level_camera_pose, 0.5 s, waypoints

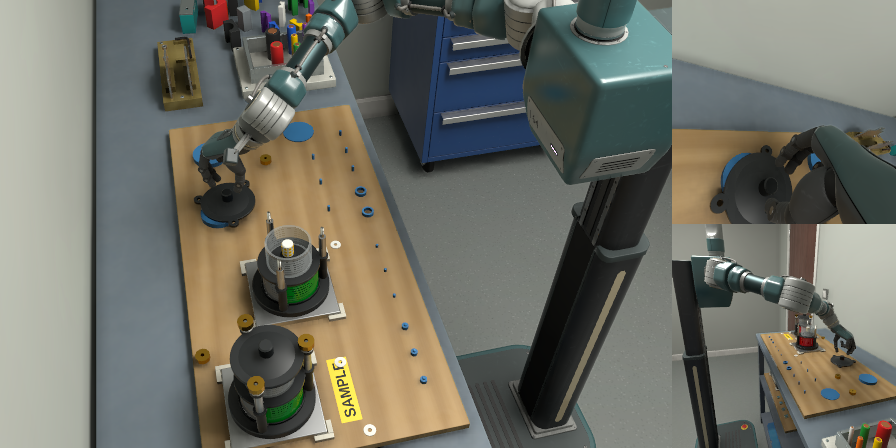R -219 999 1048, 0 100 0, -90 0 43, 36, tips 15 21 124, 24 72 125, 6 72 125, -10 40 66, -22 39 59. Base. Camera 1088, 0 73 68, 100 0 0
R445750512500600500410500543036t500500500i500500500m500500500r500500500l500500500 B500500500

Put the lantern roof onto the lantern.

R445757512500600501410500545036i500500501
